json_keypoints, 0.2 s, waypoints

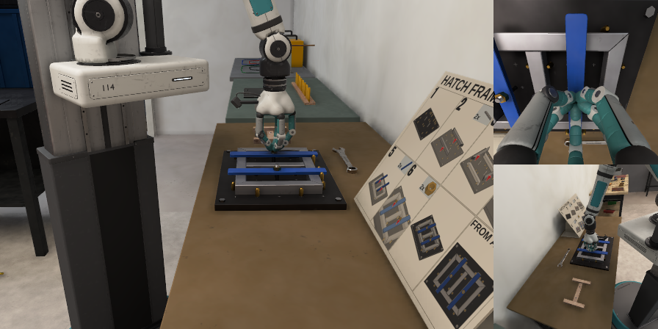R 273 337 928, 0 0 -100, 6 100 0, 6, tips 0 -11 144, 11 -3 144, 6 9 143, -7 10 143, -12 -3 144. Base. Camera 1029 -380 1255, -72 60 -34, 64 77 -1
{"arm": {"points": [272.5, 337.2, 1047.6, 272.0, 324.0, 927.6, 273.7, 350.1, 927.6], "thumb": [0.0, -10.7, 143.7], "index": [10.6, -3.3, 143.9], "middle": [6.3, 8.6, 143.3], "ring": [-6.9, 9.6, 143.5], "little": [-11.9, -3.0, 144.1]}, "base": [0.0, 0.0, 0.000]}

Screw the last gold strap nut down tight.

{"arm": {"points": [272.1, 337.0, 1044.7, 267.4, 328.0, 924.7, 277.3, 345.4, 924.7], "thumb": [0.0, -6.7, 141.7], "index": [2.6, -1.3, 138.9], "middle": [2.3, 2.6, 139.3], "ring": [-1.9, 3.6, 139.5], "little": [-2.9, -1.0, 139.1]}}
